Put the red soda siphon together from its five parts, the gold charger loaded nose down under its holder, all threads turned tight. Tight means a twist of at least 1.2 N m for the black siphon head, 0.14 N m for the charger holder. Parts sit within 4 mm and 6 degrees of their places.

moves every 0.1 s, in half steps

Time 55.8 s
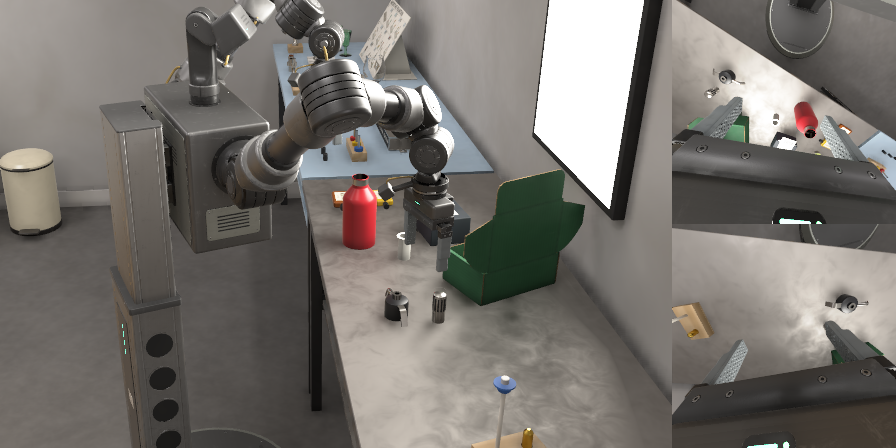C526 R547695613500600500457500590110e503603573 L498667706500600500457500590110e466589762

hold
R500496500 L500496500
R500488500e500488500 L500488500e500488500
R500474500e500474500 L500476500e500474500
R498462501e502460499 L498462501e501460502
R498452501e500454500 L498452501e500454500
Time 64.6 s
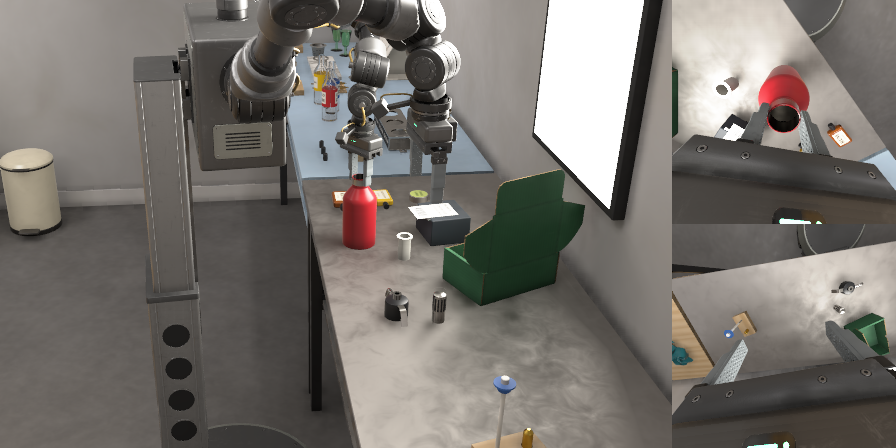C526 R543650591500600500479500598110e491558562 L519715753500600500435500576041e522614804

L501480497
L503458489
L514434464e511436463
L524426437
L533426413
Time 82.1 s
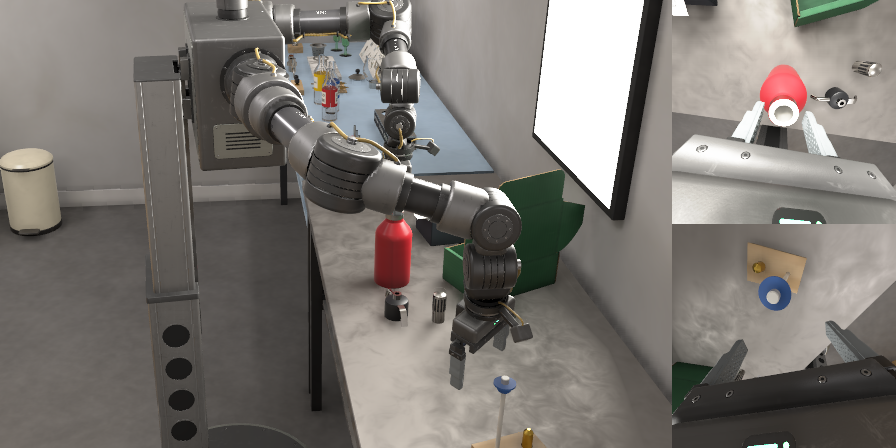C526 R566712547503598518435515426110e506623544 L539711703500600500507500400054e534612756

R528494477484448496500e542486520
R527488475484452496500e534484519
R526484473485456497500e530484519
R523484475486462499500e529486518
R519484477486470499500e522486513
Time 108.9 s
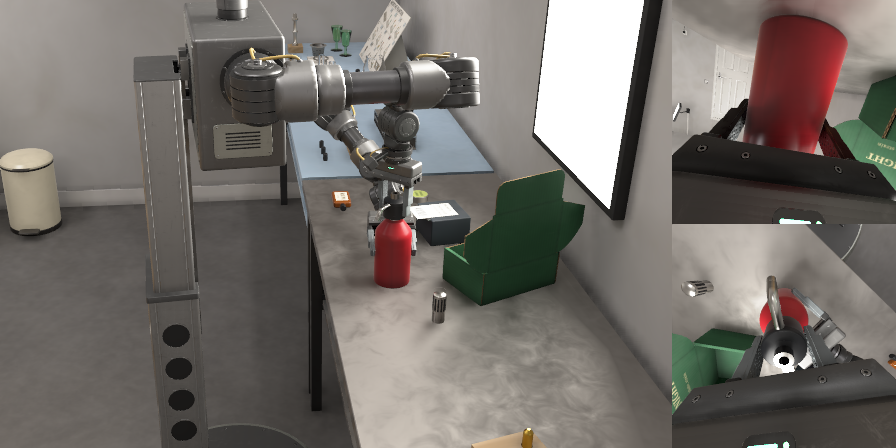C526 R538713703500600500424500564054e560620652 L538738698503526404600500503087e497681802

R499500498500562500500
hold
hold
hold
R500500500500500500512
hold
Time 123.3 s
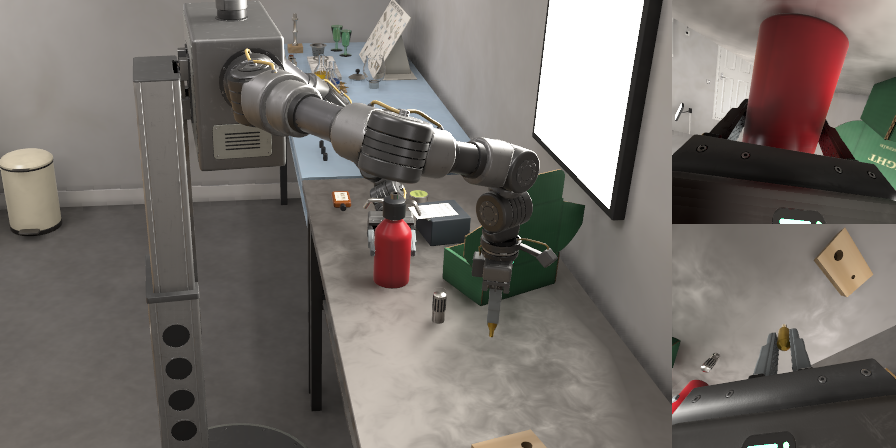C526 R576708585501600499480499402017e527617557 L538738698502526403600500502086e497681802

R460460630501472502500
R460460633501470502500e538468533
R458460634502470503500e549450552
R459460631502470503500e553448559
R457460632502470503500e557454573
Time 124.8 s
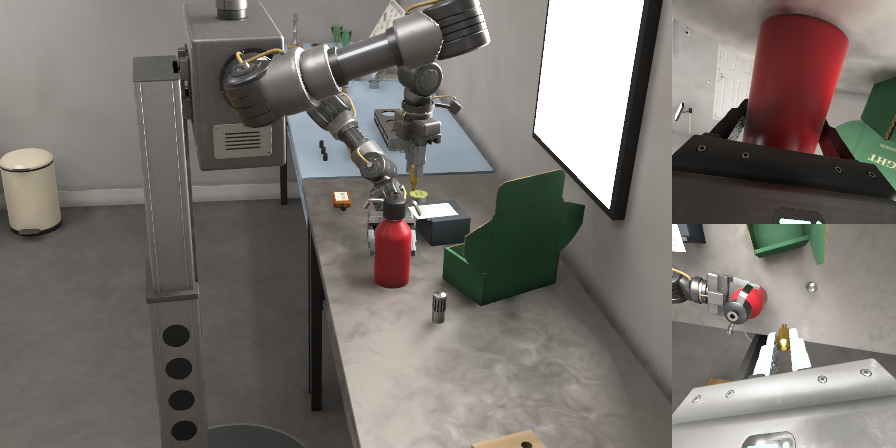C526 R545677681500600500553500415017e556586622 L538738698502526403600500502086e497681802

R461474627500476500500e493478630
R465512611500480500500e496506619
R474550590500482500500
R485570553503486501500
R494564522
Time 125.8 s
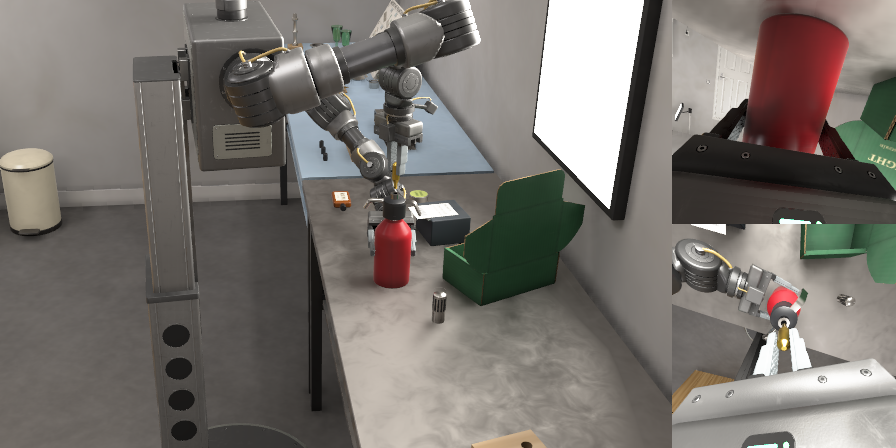C526 R538688703500600500566500425017e556593651 L538738698502526403600500502086e497681802

R500504500
R500508500
R500512500
R500512500
R500512500
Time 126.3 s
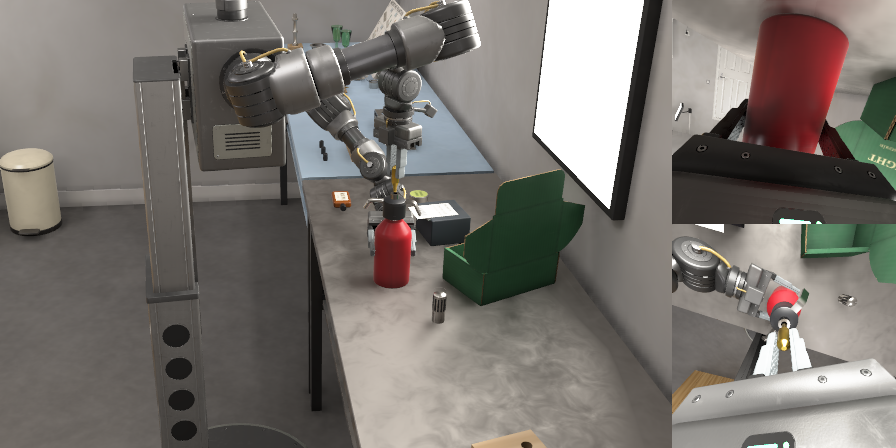C526 R538690703500600500566500425017e557594651 L538738698502526404600500502086e497681802

R500512500
R500512500
R500512500
R501512502
R501514502
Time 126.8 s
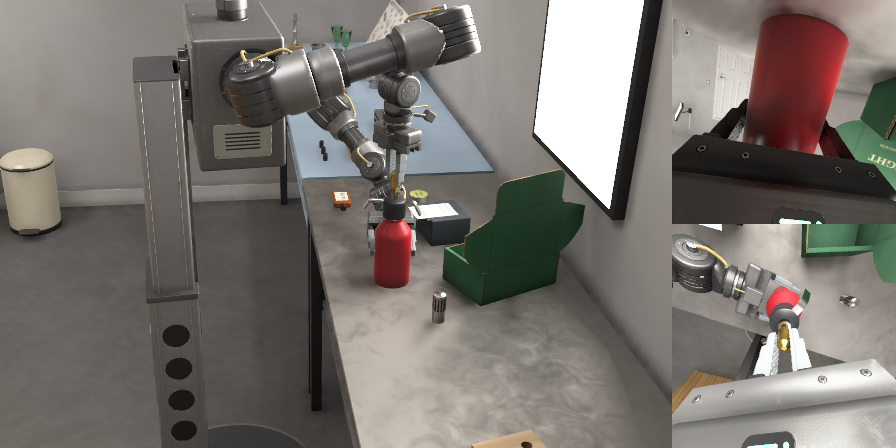C526 R538693703500600500566500425017e557597652 L538738698502526404600500502086e497681802

R500510500
R502506499
hold
hold
R502502499500500500514
hold
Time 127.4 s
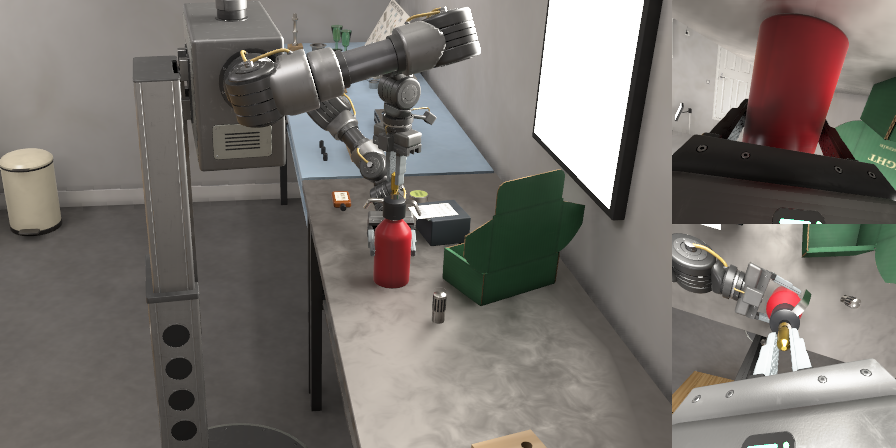C526 R538694703500600500566500425017e557598652 L538738698502526404600500502086e497681802

hold
hold
hold
hold
R500490500
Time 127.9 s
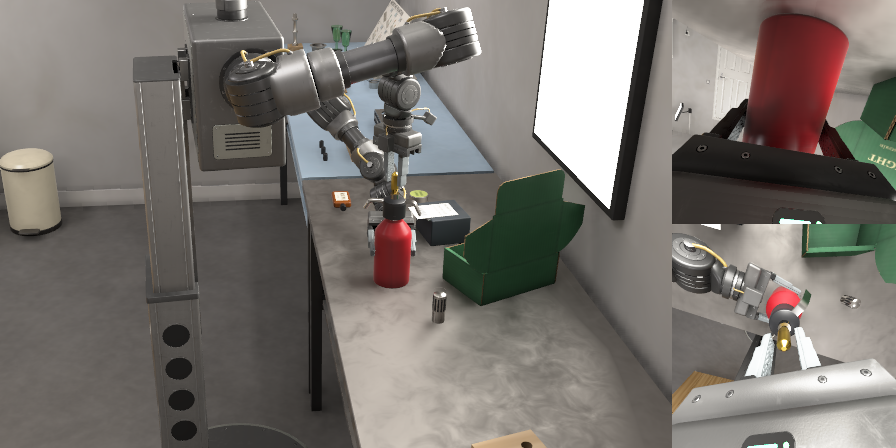C526 R538694703500600500566500425031e558598652 L538738698502526404600500502086e497681802

R500470500
R505446492500498500525
R514432476500494500500
R530442448500486500500e494448434
R547472414500478500500
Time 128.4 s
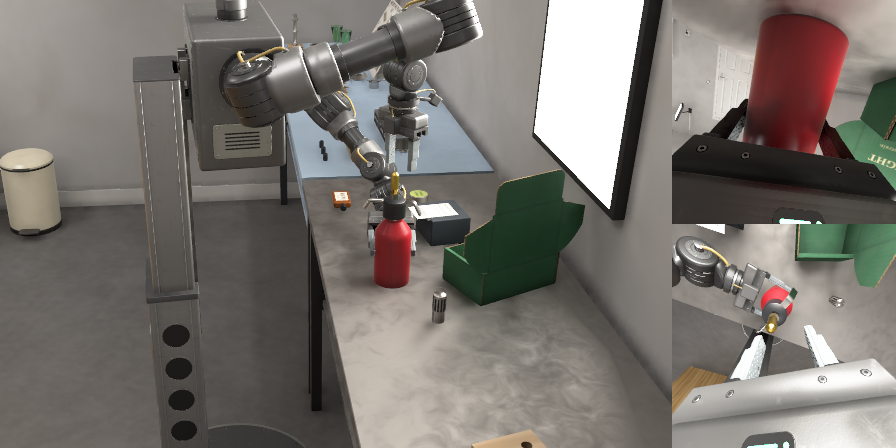C526 R541681696500600500570500429056e556588644 L538738698502526404600500502086e497681802

R559504391498472501500
R564528384499470503500
R561544387501466502500
R557558392500464500500
R551572405499464498500e500548421
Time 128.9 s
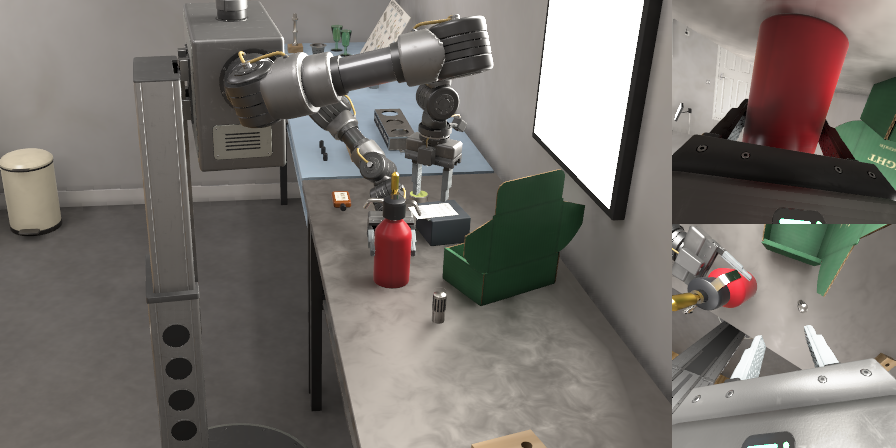C526 R556691669499600500587501451056e558594616 L538738698502526404600500502086e497681802

R542596422499464498500e503560442
R530612445500466500500
R519626466500468500500
R510628482500474500500
R503630494499480498500
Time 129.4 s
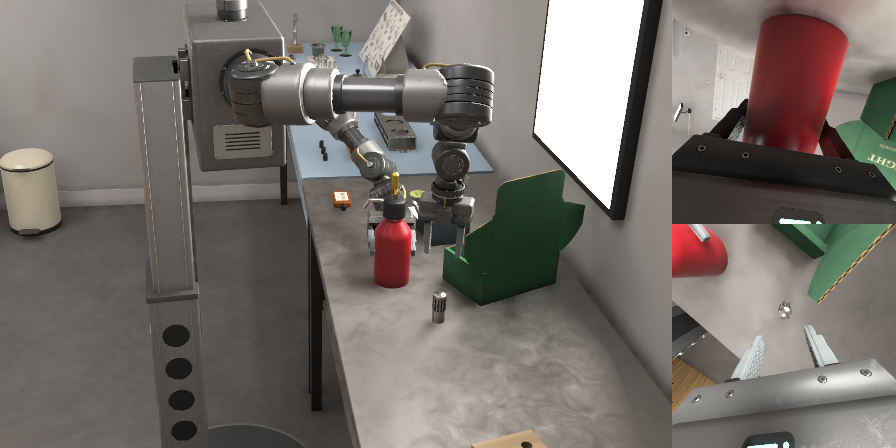C526 R562720658499600500597501476056e559613608 L538738698502526404600500502086e497681802

R500618500499486498500e504596511
R499592503e500580507
R501556502e497556502
R501526502e498524501
hold
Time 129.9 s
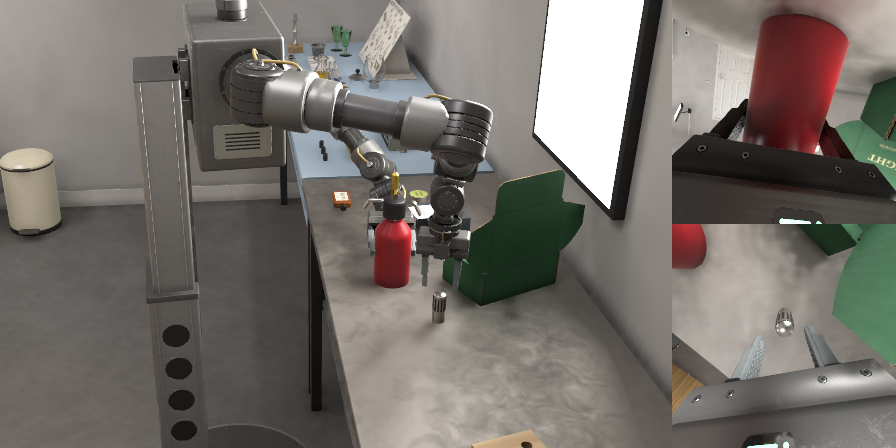C526 R562737658500600499598500480056e560630610 L538738698502526404600500502086e497681802

R501500502
hold
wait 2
R500520500500500500488
R503540501
R503554501
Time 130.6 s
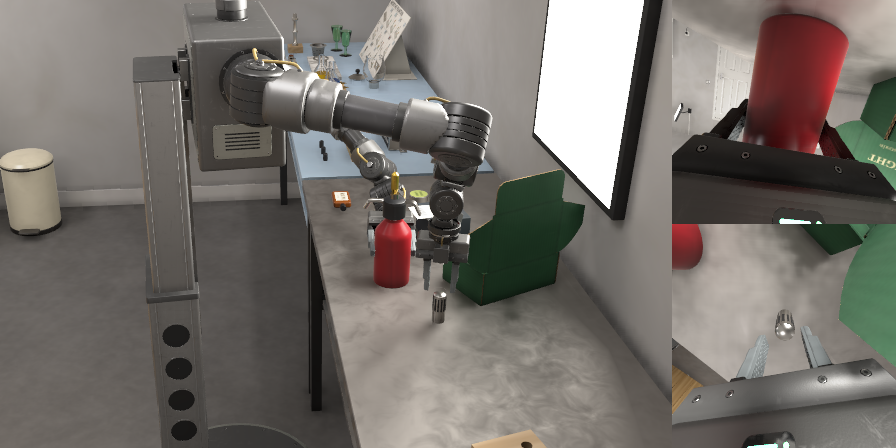C526 R562740658500600499598500480044e560632611 L538738698502526404600500502086e497681802

R504550502
R500532500
hold
hold
R500500500500500500469
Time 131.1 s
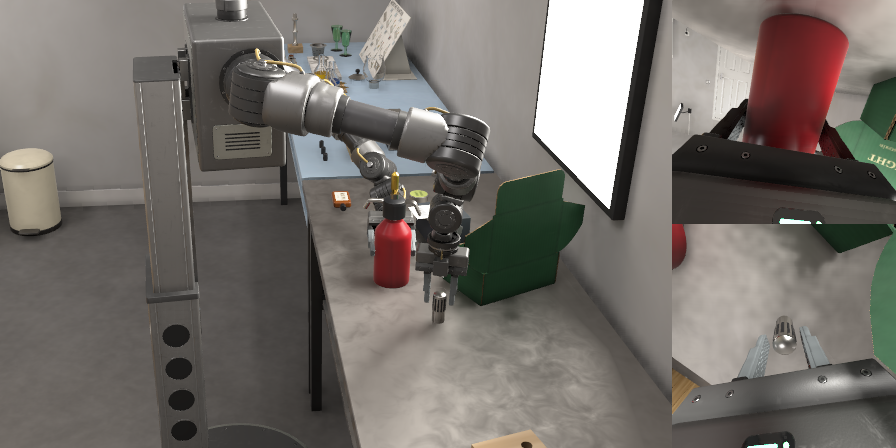C526 R562747658500600500598500480044e559637612 L538738698502526404600500502086e497681802

hold
hold
hold
hold
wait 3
R502476499
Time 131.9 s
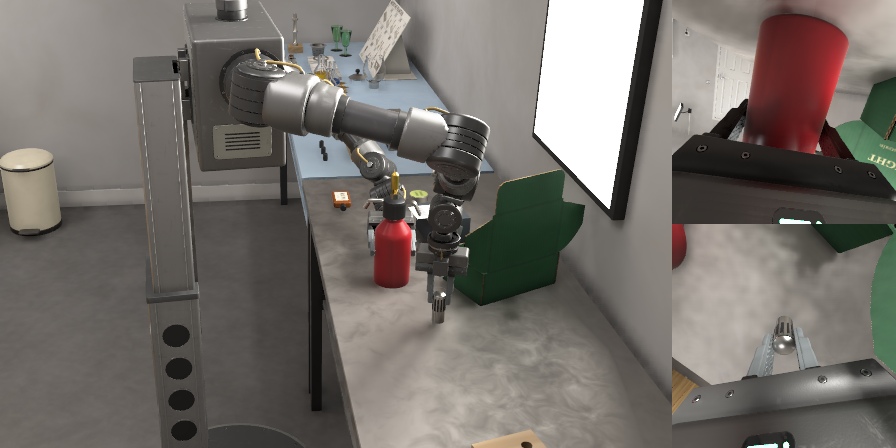C526 R562747658500600500598500480028e559637612 L538738698502526404600500502086e497681802

R502452499
R503426501
R500416500
R501406502500494500500
R501402502501484502500e501420486
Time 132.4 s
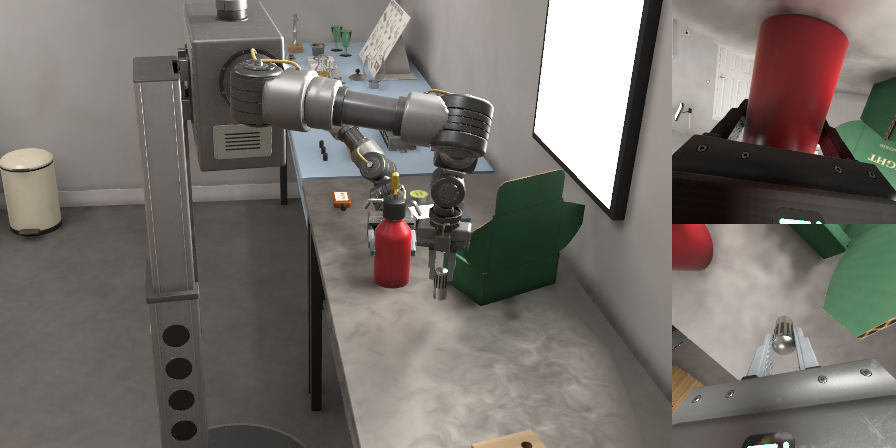C526 R562729658500600500598500481028e560625608 L538738698502526403600500502086e497681802

R500390504501458502500
R496374509500432500500
R488370523500412500500
R484374535498402501500
R475384552498394501500
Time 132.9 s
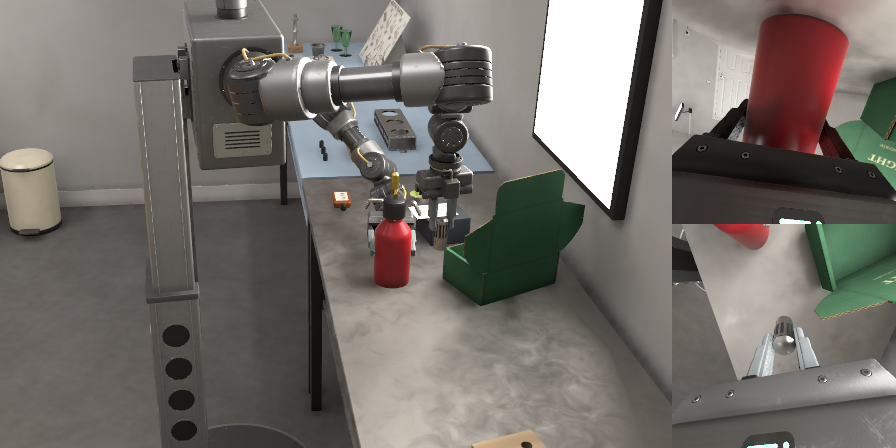C526 R560699662500600500592499538028e558601608 L538738698502526403600500502086e497681802

R468396563498392501500e487410556
R460412574498394501500e487420568
R457420585501394502500e483428577
R452426596501394502500
R449432599501398502500
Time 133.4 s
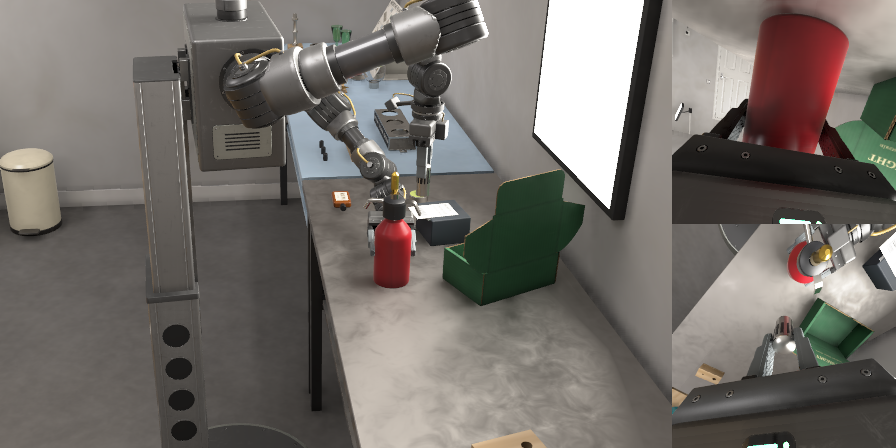C526 R550677681500600500525500597028e554582625 L538738698502526403600500502086e497681802

R445446604500406500500
R445466604500418500500
R457498581500442500500
R474522550501466502500
R491524519501486502500
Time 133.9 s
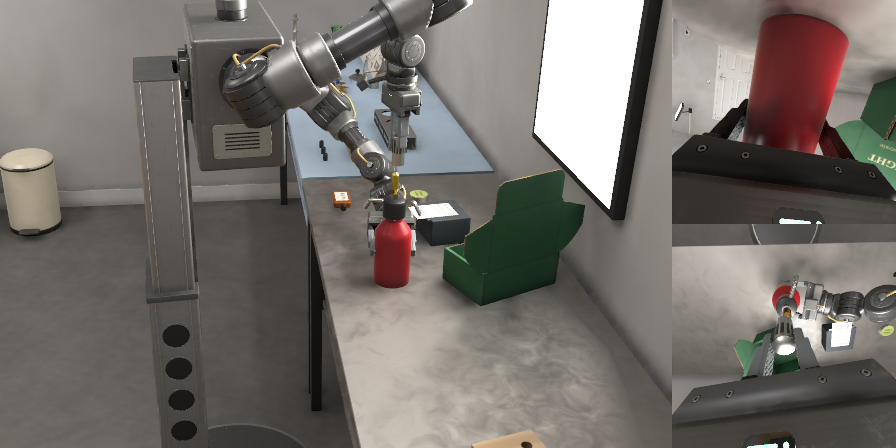C526 R538671703500600499465501594028e550577647 L538738698502526403600500502086e497681802

hold
hold
hold
hold
R500516500
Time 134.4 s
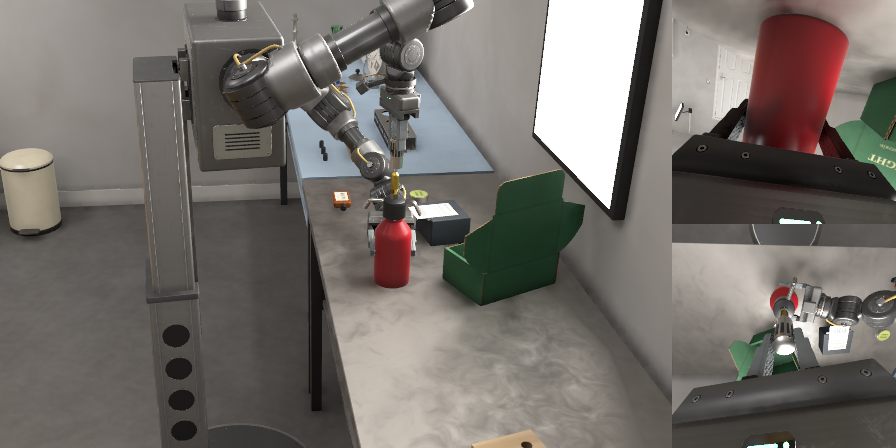C526 R538672703500600500463500593028e551578648 L538738698502526403600500502086e497681802

R501532497
R499548498
R502552499e513532513
R502554499e511532514
R500552500
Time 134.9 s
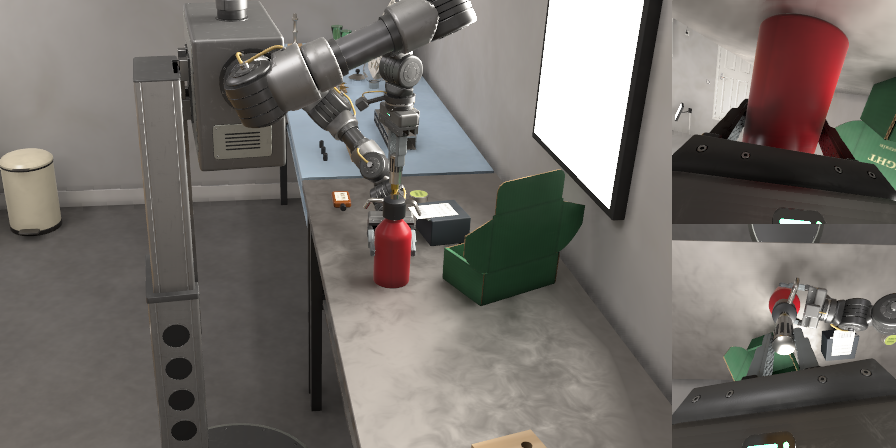C526 R538682703500600500463500593028e553585651 L538738698502526403600500502086e497681802

R500542500
R502530499
R502516499
hold
hold
